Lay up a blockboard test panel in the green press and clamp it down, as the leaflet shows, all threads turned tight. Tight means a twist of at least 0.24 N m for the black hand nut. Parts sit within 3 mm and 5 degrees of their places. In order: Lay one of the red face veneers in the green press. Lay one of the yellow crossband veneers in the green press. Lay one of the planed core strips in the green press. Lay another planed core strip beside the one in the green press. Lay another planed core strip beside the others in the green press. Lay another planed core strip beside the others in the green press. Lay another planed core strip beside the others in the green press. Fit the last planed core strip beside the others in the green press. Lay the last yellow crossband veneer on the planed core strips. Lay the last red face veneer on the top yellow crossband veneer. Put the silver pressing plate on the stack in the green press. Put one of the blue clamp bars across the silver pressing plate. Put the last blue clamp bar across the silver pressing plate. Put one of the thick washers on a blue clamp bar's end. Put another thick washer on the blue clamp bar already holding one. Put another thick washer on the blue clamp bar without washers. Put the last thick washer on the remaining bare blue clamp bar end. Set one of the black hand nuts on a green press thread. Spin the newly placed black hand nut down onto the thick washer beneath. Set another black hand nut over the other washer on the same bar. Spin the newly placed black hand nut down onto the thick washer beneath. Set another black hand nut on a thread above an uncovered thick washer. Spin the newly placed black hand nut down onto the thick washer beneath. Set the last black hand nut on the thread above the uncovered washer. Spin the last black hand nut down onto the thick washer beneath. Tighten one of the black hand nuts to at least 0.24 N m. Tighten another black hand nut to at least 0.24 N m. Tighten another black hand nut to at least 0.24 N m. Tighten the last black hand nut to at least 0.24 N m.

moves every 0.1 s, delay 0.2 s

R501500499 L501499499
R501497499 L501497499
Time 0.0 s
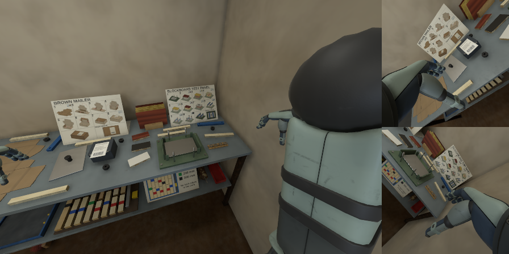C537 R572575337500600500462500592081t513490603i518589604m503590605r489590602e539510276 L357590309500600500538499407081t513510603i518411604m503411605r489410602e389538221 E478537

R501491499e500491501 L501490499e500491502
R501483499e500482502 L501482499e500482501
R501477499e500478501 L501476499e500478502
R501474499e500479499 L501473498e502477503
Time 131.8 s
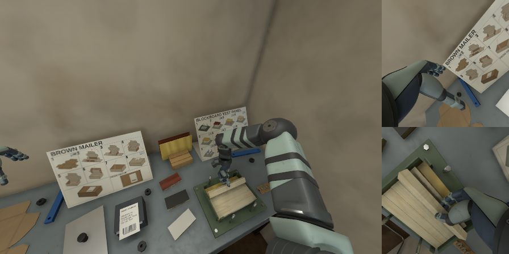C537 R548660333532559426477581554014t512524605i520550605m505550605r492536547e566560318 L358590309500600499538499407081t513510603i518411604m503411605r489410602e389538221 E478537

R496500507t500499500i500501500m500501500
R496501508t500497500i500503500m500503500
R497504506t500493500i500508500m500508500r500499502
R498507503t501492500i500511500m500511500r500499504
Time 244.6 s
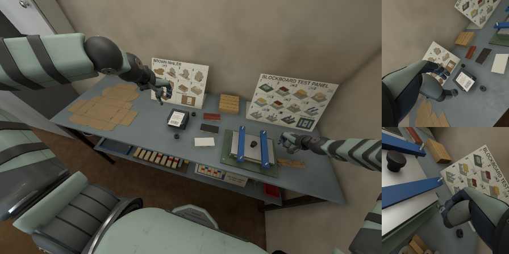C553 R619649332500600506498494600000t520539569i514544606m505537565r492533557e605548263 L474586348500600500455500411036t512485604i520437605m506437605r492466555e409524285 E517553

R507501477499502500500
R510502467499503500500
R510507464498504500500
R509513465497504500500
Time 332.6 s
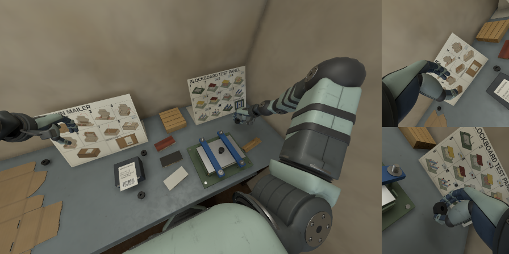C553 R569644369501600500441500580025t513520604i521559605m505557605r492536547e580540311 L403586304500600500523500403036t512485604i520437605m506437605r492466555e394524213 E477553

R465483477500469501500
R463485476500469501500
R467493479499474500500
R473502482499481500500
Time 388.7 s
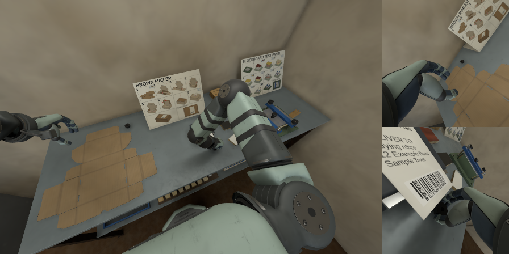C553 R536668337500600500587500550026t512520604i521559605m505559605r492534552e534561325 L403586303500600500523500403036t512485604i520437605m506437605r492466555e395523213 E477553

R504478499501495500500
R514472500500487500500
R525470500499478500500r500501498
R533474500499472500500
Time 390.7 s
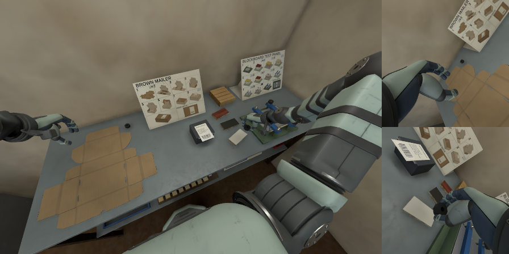C553 R579638355500600500441500580026t512520605i521558605m506558605r492536547e588532300 L403586304500600500523500403036t512485604i520437605m506437605r492466555e394523213 E477553

R516488527500477500500
R512491518500485500500
R508493510500491500500
R504495505
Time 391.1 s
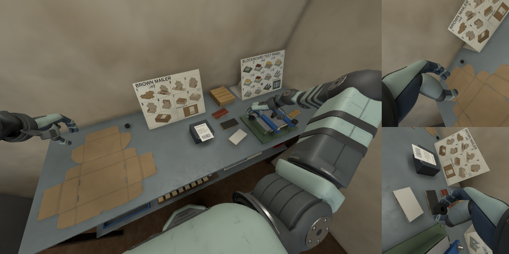C553 R587633368500600500413500549026t512520605i521558605m506558605r492536547e593544305 L403586304500600500523500403036t512485604i520437605m506437605r492466555e394523213 E477553

R501497502501499500500t503519494r500501500
hold
hold
R500499499500500499500
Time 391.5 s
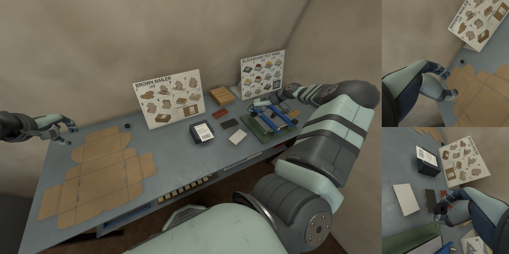C553 R589632372500600501409499541026t512520605i521558605m506558605r492536547e594550306 L403586303500600500523500403036t512485604i520437605m506437605r492466555e394523213 E477553

hold
R499498498500500500500
B502497500
B507489500
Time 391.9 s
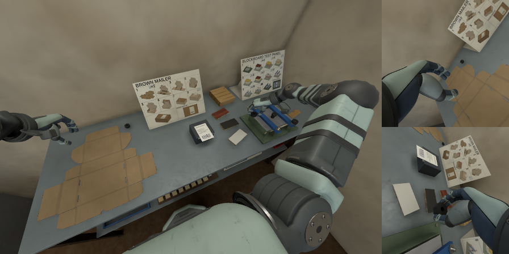C553 R589632372500600501409500541026t513520604i521558605m506558605r492537547e594550306 L403586304500600500523500403036t512485604i520437605m506437605r492466555e394523213 E477553

B514477499
B521465499
B527456499
B529453499
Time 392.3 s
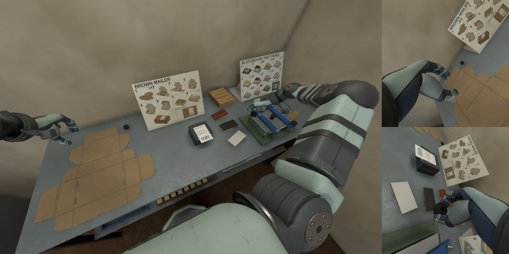C552 R590630373500600501409500541026t513520604i521558605m506558605r492537547e596550309 L403586304501600501523500403036t512485604i520437605m506437605r492466555e396523216 E477553

B528455499
B524460499
B519469499
B512482499
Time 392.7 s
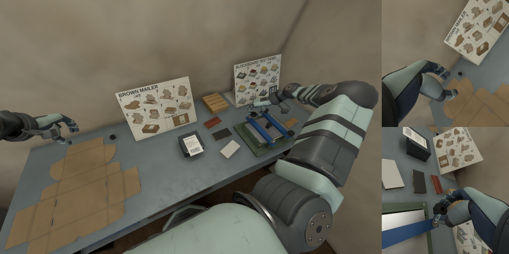C553 R589633371500600500409500541026t513520604i521558605m506558605r492537547e593550305 L403586303500600499523499403036t512485604i520437605m506437605r492466555e393523211 E477553

hold
hold
hold
hold
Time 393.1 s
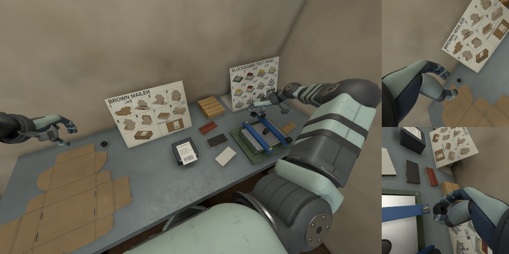C553 R588632371500600500409500541026t513520604i521558605m506558605r492537547e593548304 L402586302500600500523500403036t512485604i520437605m506437605r492466555e392524210 E477553

hold
hold
hold
hold
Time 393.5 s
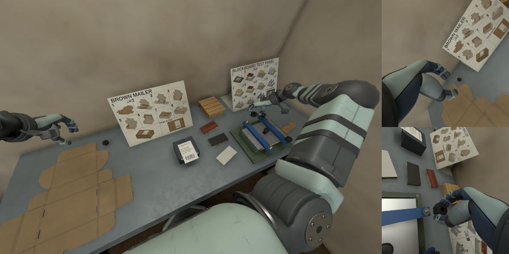C553 R589631372500600501409500541026t513520604i521558605m506558605r492537547e595550307 L403586304500600500523500403036t512485604i520437605m506437605r492466555e394523214 E477553

hold
R496505497
R495512497500499500500
R496513497
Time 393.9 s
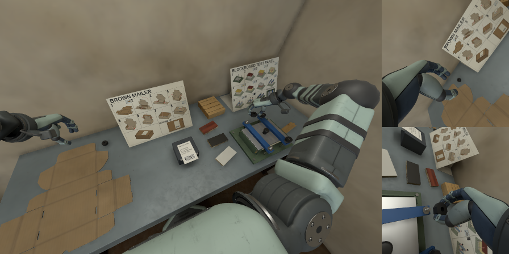C553 R589632372500600501409500541026t513520604i521558605m506558605r492537547e594550306 L403586303500600500523500403036t512485604i520437605m506437605r492466555e394523213 E477553

R497509498
R497505498
R498502497
hold
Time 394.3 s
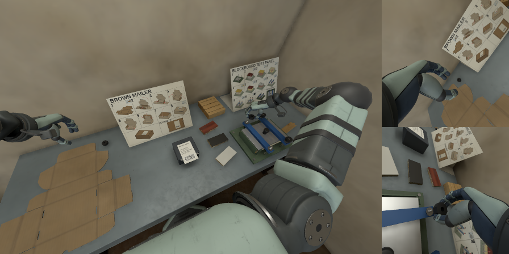C553 R588637371500600500409500540026t513520604i521558605m506558605r492537547e594552307 L403586304500600500523500403036t512485604i520437605m506437605r492466555e394523213 E477553

hold
hold
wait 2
R498498498
R498498497
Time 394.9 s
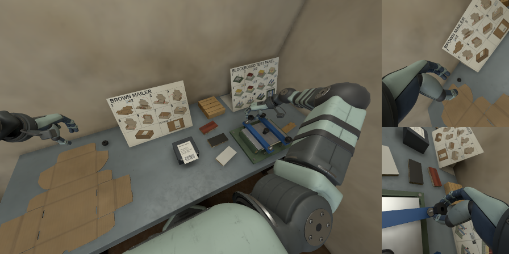C553 R587638371500600500409500540026t513520604i521558605m506558605r492537547e594552308 L403586304500600500523500403036t512485604i520437605m506437605r492466555e394523213 E477553

hold
hold
hold
hold
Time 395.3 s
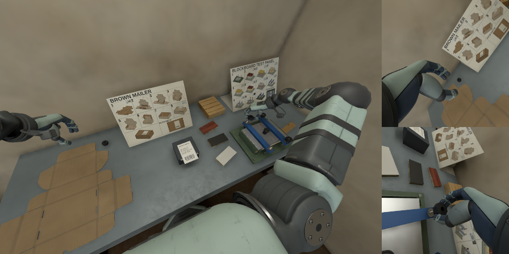C553 R587638371500600500409500540026t513520604i521558605m506558605r492537547e593552308 L403586303500600500523500403036t512485604i520437605m506437605r492466555e394523213 E477553

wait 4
R498503501
R497507503
R497508503
R497508502
R498507500
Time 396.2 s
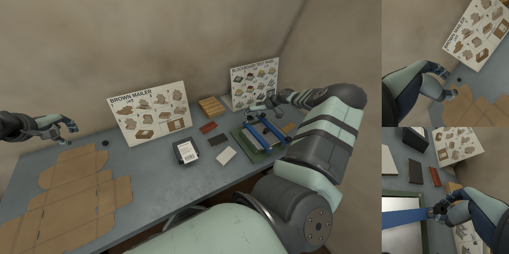C553 R587640372500600500409500540026t513520604i521558605m506558605r492537547e593554309 L403586304500600500523500403036t512485604i520437605m506437605r492466555e394523213 E477553

R499505498
hold
hold
hold
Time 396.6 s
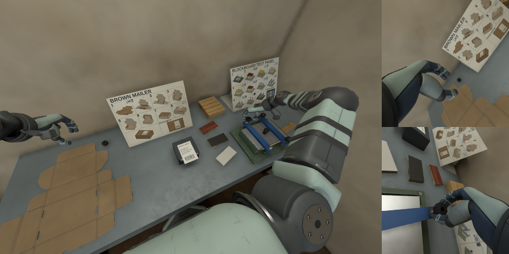C553 R586643372500600500409500540026t513520604i521558605m506558605r492537547e593557309 L403586303500600500523500403036t512485604i520437605m506437605r492466555e394523213 E477553

R500502499
R500504499
R499505499
R499505499500503500500
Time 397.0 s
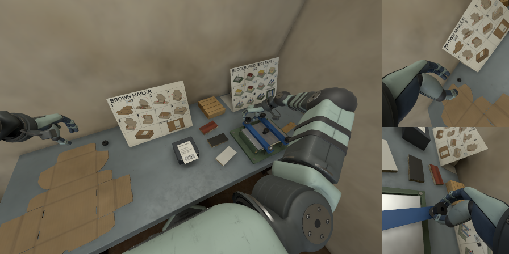C553 R586644373500600500409500540026t513520604i521558605m506558605r492537547e593557310 L403586304500600500523500403036t512485604i520437605m506437605r492466555e394523213 E477553

R498502499500523500500t501519495i498489497
R498500499500544500500t501517496i498491498m500494498
R498500499500553500500t502519495i498491497m500494498
R498500499500554500500t504520495
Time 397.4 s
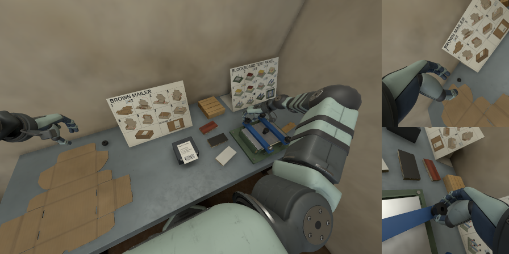C553 R586646373500600500421500561025t512519604i520557605m506556604r492537547e592555309 L403586304500600500523500403036t512485604i520437605m506437605r492466555e394523213 E477553

R499500499500555500500e490478496
R499500500500555500500t506520495i499492498
R498500500500555499500
R498500500500555499500
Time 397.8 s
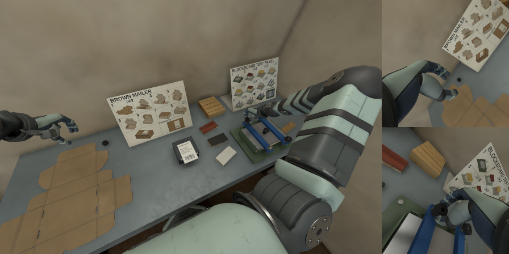C553 R586646373500600499492501600025t510519604i520556605m506556605r492537547e589541307 L403586304500600500523500403036t512485604i520437605m506437605r492466555e394523214 E477553

R498500500501555500500
R498500500501551500500t506515497i499493499m499495499 L500500500
R498500500501532499500t502505499i500498499m500498499
R498500501501512499500t500499500i500500499m501500500
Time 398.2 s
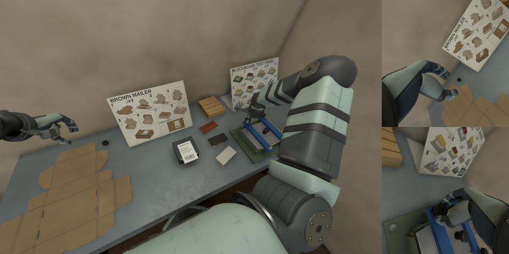C553 R587646373500600499567501574025t510519604i520557605m506557605r492537547e577539313 L403586304500600500523500403036t512485604i520437605m506437605r492466555e394523214 E477553

Ri500501500m501500500
R498499500t501499500m500501500
Rt501499500i500501500
Rt501497500i500503500m500502500
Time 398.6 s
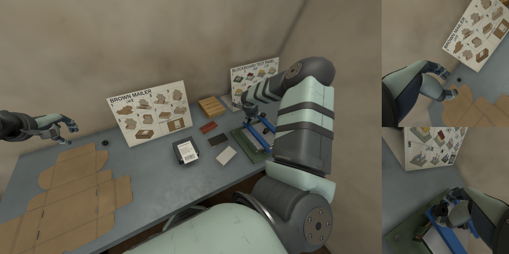C553 R587646372500600500580500560028t509517604i520558605m506558605r492537547e571542317 L403586304500600500523500403036t512485604i520437605m506437605r492466555e394523213 E477553

Rt502494500i500507500m500507500r500499502
Rt502492500i500510500m500511499r500498505
Rt502491500i500511500m500513499r500498506
Rt502490500i500512500m500511500r500498505
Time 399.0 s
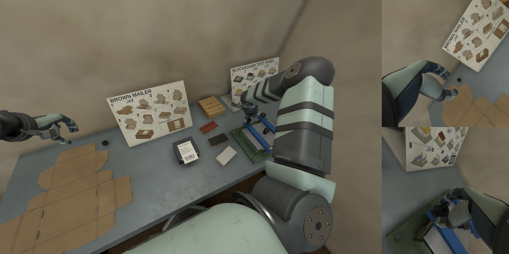C553 R586646372500600500580500560038t510513604i520563605m506564605r492536548e570542317 L403586304500600500523500403036t512485604i520437605m506437605r492466555e394523213 E477553

Rt501492500i499509500r500499504
hold
hold
Ri500501500m500501500r500500501
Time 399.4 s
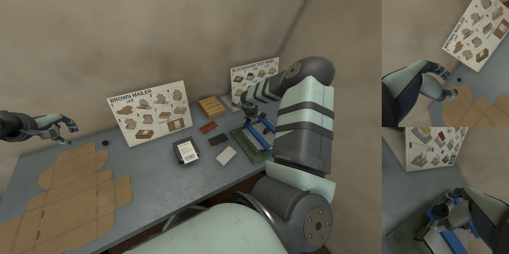C553 R586646372500600500580500560061t512503604i520576605m506577605r492533554e570541317 L403585304500600500523500403036t512485604i520437605m506437605r492466555e394523213 E477553

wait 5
R501500499
hold
hold
hold
